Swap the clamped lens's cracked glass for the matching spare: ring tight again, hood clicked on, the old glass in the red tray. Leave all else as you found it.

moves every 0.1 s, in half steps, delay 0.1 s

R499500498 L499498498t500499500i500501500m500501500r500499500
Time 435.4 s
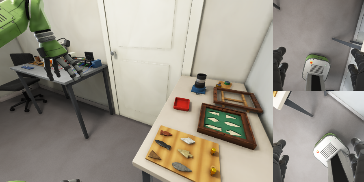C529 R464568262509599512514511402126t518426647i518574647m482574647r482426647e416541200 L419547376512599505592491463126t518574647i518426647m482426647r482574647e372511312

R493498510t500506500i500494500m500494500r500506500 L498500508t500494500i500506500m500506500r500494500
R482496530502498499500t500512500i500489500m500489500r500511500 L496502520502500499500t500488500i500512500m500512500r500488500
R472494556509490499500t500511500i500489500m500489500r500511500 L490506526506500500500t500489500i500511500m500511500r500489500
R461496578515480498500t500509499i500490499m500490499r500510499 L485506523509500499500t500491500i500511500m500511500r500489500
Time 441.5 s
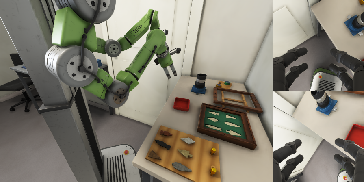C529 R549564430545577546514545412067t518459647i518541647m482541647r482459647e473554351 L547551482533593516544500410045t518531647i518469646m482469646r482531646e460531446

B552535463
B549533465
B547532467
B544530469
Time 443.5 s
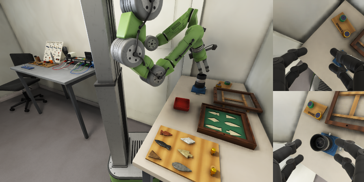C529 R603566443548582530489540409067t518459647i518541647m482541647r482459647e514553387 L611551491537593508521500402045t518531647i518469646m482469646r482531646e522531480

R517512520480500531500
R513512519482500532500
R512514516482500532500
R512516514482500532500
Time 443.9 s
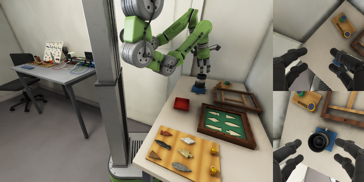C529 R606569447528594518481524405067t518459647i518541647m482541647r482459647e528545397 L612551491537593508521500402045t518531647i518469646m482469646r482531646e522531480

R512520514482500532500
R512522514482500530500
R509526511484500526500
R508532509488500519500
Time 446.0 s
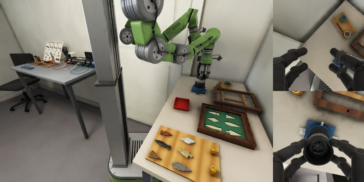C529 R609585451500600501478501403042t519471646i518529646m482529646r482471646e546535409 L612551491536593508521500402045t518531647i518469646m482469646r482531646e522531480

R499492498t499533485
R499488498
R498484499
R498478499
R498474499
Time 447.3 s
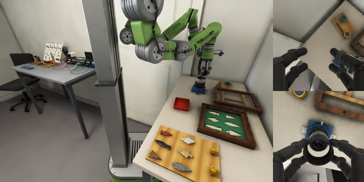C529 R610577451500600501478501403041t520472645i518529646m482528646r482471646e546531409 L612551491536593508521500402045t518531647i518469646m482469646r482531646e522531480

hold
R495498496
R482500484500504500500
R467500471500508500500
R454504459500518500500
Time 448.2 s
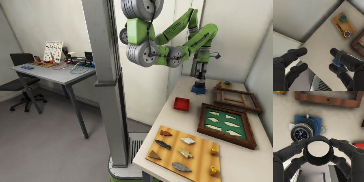C529 R599579441501600501462501408041t520472645i518529646m482528646r482471646e535537401 L612551491537593508521500402045t518531647i518469646m482469646r482531646e522531480

R449544455498536501500i501454476m501454476r501546476
R454548461499534502500i501454476m501454476r501546476
R460546467500530500500i501454476m501454476r501546476
R466548473500528500500i501454476m502454476r502546476
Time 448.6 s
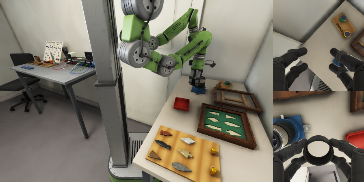C529 R588589432500600501438501421041t520472645i518529646m482528646r482471646e523547392 L612551491536593508521500402045t518531647i518469646m482469646r482531646e522531480

R474550477499526502500i502454476m502454476r502546476
R482554484499520502500i502454476m502454476r502546476
R488556490500514500500i502454476m502454476r502546476
R493552496i502454476m502454476r502546476
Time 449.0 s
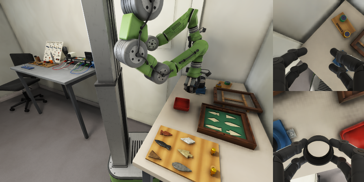C529 R583600427500600501426500433041t520472645i518529646m482528646r482471646e518553389 L612551491537593508521500402045t518531647i518469646m482469646r482531646e522531480

R495542496i502454476m502454476r502546476
R496530499i502454476m502454476r502546476
R498520499t498532486i502454476m502454476r502546476
R498510499i502454476m502454476r502546476
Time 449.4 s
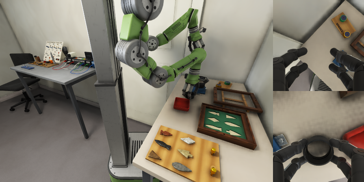C529 R583608427500600501425500434041t520472645i518529646m482528646r482471646e517555388 L612551491536593508521500402045t518531647i518469646m482469646r482531646e522531480

Ri502454476m502454476r502546476
Ri502454476m502454476r502546476
Ri502454476m502454476r502546476
Ri502454476m502454476r502546476
R498504499i502454476m502454476r502546476
R498506499i502454476m502454476r502546476
R498508499i502454476m502454476r502546476
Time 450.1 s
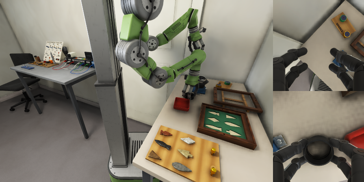C529 R583609427500600501425501434041t519472645i518529646m482529646r482472646e517556388 L612551491537593508521500402045t518531647i518469646m482469646r482531646e522531480

Ri502454476m502454476r502546476
Ri502454476m502454476r502546476
Ri502454476m502454476r502546476
R498506499t499525490i502463484m502463484r502537484
R498504499t500509498i501486497m501486497r501514497
R498502499t500499500i500500501m500500501r500500501
Rt500499500i500501500m500501500r500499500
R499502498500502500500t500498500i500501500r500499500
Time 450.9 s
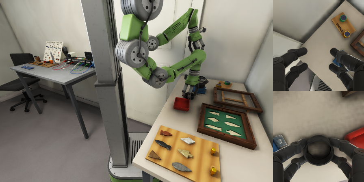C529 R583609427500600501425501434045t520470646i518531646m482531646r482470646e517556388 L612551491537593508521500402045t518531647i518469646m482469646r482531646e522531480

Rt500498500i500501500m500501500r500498500
R496502499500500500500t499495500i500504500m500505500r500495500
Rt499492500i500507500m500507500r500493500
Rm500506500r500494500
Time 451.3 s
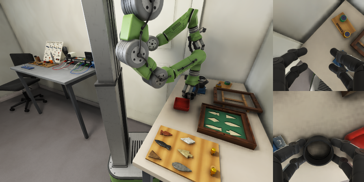C529 R583609427500600501425500434054t519465646i518535646m482535646r482465646e517556388 L612551491536593508521500402045t518531647i518469646m482469646r482531646e522531480

Rt500497501m500503501
Rt500500501i500501501
hold
R498494499
R498476499500504500500
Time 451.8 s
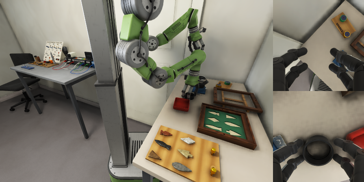C529 R583609427500600501425500434060t519462647i518538647m482539647r482462646e516556388 L612551491537593508521500402045t518531647i518469646m482469646r482531646e522531480

R500454500500514500500
R500440500500546500500
R498436499498582499500
R500440500498604499500
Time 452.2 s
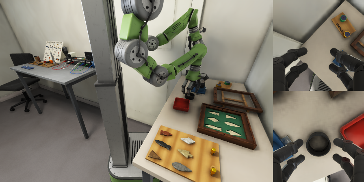C529 R583598427500600500408501461060t519462647i518538647m482538647r482462646e518553389 L612551491537593508521500402045t518531647i518469646m482469646r482531646e522531480

R503448503500610500500
R510454509500612500500
R515456513499612502500
R519460519499612502500
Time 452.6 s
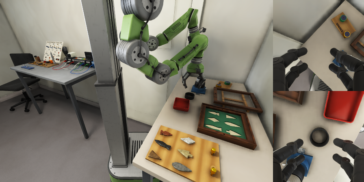C529 R585588429501600500407501538060t519462647i518538647m482538647r482462646e522551392 L612551491537593508521500402045t518531647i518469646m482469646r482531646e522531480

R523466522500610500500
R528472525500610500500
R531476528500612500500
R531480528500612500500
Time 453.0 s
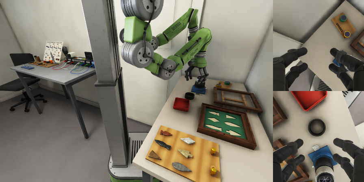C529 R590583433500600499453501588060t519462647i518538647m482538647r482462646e527549395 L612551491537593508521500402045t518531647i518469646m482469646r482531646e522531480

R533482529501612498500
R533486529501612498500
R532488531500612500500
R532490531500612500500
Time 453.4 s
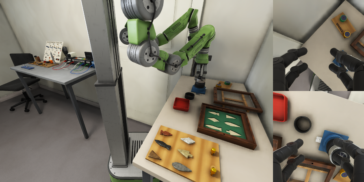C529 R598579440499600499540501592060t519462647i518538647m482538647r482462646e537544402 L612551491537593508521500402045t518531647i518469646m482469646r482531646e522531480

R535490530501612498500
R535496530501612498500
R533500529501610498500
R527512527501604498500
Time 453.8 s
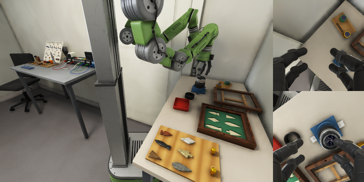C529 R604579446499600499589502545060t519462647i518538647m482538647r482462646e543543407 L612551491537593508521500402045t518531647i518469646m482469646r482531646e522531480

R523522522501594498500
R517536514501572498500
R508544507501548498500
R499542502502524499500
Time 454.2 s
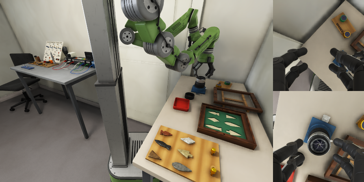C529 R609584451499600499599501487060t519462647i518538647m482538647r482462646e549546411 L612551491537593508521500402045t518531647i518469646m482469646r482531646e522531480

R496532499502510499500
R497516497
hold
hold
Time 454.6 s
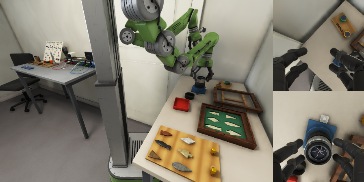C529 R609590451499600500598501480060t519462647i518538647m482538647r482462646e548548410 L612551491537593508521500402045t518531647i518469646m482469646r482531646e522531480

R499500498
hold
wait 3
Rt500506500i500494500m500494500r500505501
Rt500511500i500488500m500489500r500511501
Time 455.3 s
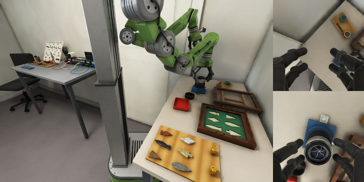C529 R609590451499600500598501480060t519462647i518538647m482538647r482462646e548548410 L612551491537593508521500402045t518531647i518469646m482469646r482531646e522531480

Rt500511500i500488500m500488500r500512501
Rt500505499i500492498m500492498r500507499
Rt500516495i500477492m500477492r500523492
Rt500529488i500460481m500461481r500540481
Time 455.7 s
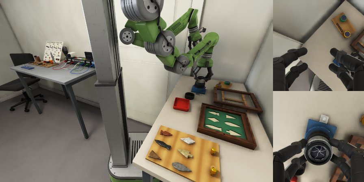C529 R609590451499600500598501480042t519471647i518529647m482529647r482470647e548548410 L612551491537593508521500402045t518531647i518469646m482469646r482531646e522531480

Rt499535483i500453474m500453474r500547474
Rt499534484m500454475
R496494499500474500500
R497494497500432500500r500546476
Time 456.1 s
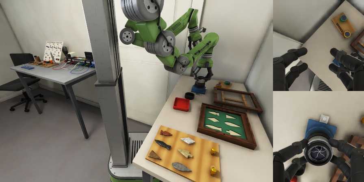C529 R609591451499600500599501486037t519474645i518527646m482527645r482473646e547548410 L612551491536593508521500402045t518531647i518469646m482469646r482531646e522531480

R499494498500398500500r500545476
R499494498500386500500
R499494498500408500500
R499494498500452500500
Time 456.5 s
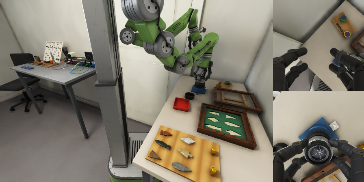C529 R609591451499600500588501548037t520474645i518527646m482527645r482473646e547548410 L612551491536593508521500402045t518531647i518469646m482469646r482531646e522531480

hold
hold
Rt499532485i500455475m500455476
R499494498501476498500t499517494i500475491m500475491r500525491
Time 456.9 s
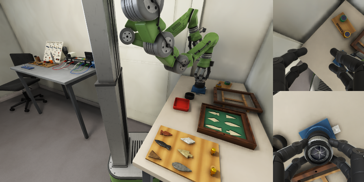C529 R609591451499600499581501559037t520474645i518527646m482527645r482473646e547548410 L612551491536593508521500402045t518531647i518469646m482469646r482531646e522531480

R499494498501434498500t499500500i500499500m500499500r500501500
R499494498500400500500t500501500i500499500m500499500r500501500
R499496498500388500500t500501500
R499496498500386500500t499503500i500493499m500494499r500506499
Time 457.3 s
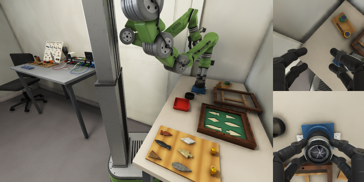C529 R609590451500600500544500590042t520472646i518529646m482529646r482470646e547547410 L612551491537593508521500402045t518531647i518469646m482469646r482531646e522531480

R499496498500386500500t499509498i500485497m500485497r500515497
R498496499500386500500t499515496i500476493m500477493r500523493
R499496498500386500500t499514496i500479494m500480494r500520494
R499496498500386500500t499510497i500485496m500486496r500515496
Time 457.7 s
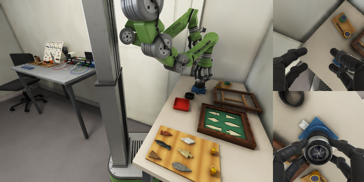C529 R609590451500600500465500594039t519472646i518527646m482528646r482471646e547546410 L612551491536593508521500402045t518531647i518469646m482469646r482531646e522531480

R499496498500386500500t499507498i500489497m500490497r500511497
R499496498500386500500t499504499i500492498m500493499r500508499
R498496499500386500500t499503499i500494498m500494499r500506499
R498496499500386500500t499502499i500495499m500495499r500504499
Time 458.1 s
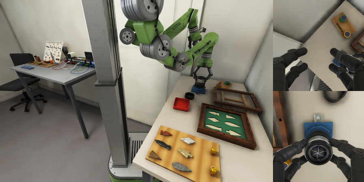C529 R609590451500600500405500530041t519472646i518529647m482529647r482471646e546545409 L612551491536593508521500402045t518531647i518469646m482469646r482531646e522531480

R498498499502386501500m500495499
R498496499502386501500t500505499i500492498m500493498r500507498
R496496499501386498500t500508498i500487497m500488497r500512497
R498498499501386498500t500510498i500484496m500485496r500515497
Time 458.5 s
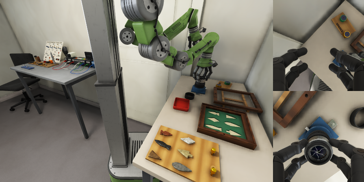C529 R609590451500600500408500461041t519472646i518529647m482529646r482471646e546543409 L612551491536593508521500402045t518531647i518469646m482469646r482531646e522531480

R498496499500386500500t499509498i500485496r500514497
R496496499500386500500t499507498i500487497m500488497r500511497
R498496499500386500500t499505499i500490498m500491498r500508498
R496496499500386500500t499503499i500493498m500493499r500506499
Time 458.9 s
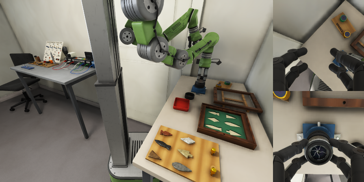C529 R609590451500600500474500403040t519472646i518528647m482529646r482471646e546540409 L612551491536593508521500402045t518531647i518469646m482469646r482531646e522531480

R497496497502386501500i500494499m500495499r500505499
R498498499502386501500t500503499i500495499r500504499
R498498499500386500500t500504499i500493498m500493498r500506498
R496496499500386500500t500506499i500490498m500491498r500509498
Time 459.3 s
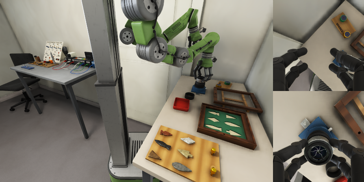C529 R609590451499600500543501410041t519472646i518529647m482529647r482471646e546538409 L612551491536593508521500402045t518531647i518469646m482469646r482531646e522531480

R496496499500386500500t499507498i500489497m500489497r500511497
R499496498502410501500i500488497m500488497
R499496498502452501500i500489498m500490498r500510498
Rt500506499i500490498r500509498
